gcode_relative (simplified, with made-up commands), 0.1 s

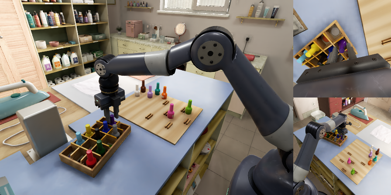R 648 166 75, 1 1 -100, -8 -100 -1, 30. Base. Camera 205 499 492, 53 -68 -51, -78 -63 2

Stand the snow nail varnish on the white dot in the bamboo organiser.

G91 G1 X0.1 Y0.2 Z4.4
